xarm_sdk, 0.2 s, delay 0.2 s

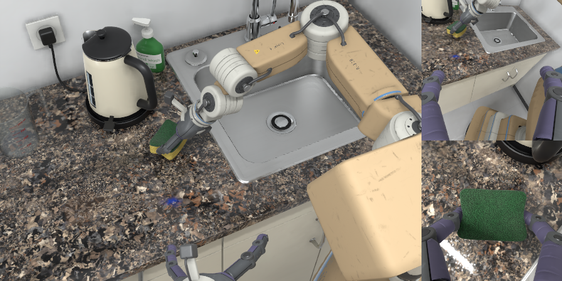R 519 -355 976, 57 -5 -82, -11 -99 -2, 70, tips 0 -43 146, 0 44 147. L 276 -12 1205, 15 -87 -48, -91 -31 27, 126, tips 0 75 146, 0 -74 147. Camera 142 340 1941, 23 -58 -78, -94 -35 -1
right.set_servo_cartesian([518.6, -355.0, 976.0, -178.8, -35.1, -7.1])
right.set_gripper_position(470)
right.move_thumb(0.0, -42.6, 146.4)
right.move_index(0.0, 43.7, 146.9)
left.set_servo_cartesian([276.3, -12.0, 1205.0, 150.1, -56.5, -45.7])
left.set_gripper_position(850)
left.move_thumb(0.0, 74.6, 146.0)
left.move_index(0.0, -74.1, 146.5)

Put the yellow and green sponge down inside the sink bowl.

right.set_servo_cartesian([458.5, -431.7, 976.2, -179.2, -33.5, -17.4])
right.set_gripper_position(366)
right.move_thumb(0.0, -38.2, 146.1)
right.move_index(0.0, 35.6, 146.1)
left.set_servo_cartesian([276.0, -12.4, 1205.1, 150.2, -56.5, -45.7])
